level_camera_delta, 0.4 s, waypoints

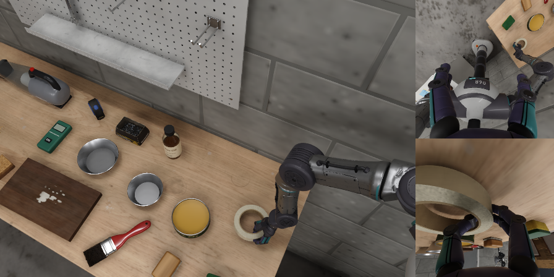R 129 1097 321, -40 91 -11, 25 0 -97, 10, tips 0 -10 95, 8 11 96, -8 11 96. L 187 472 23, 0 100 0, -30 0 96, 83, tips 0 50 96, 8 -49 97, -8 -49 97. Camera 1131, -2 85 53, 100 2 0

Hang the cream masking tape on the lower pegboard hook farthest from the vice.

R488417504523501495490t500527481i500478488m500478488 L500500500
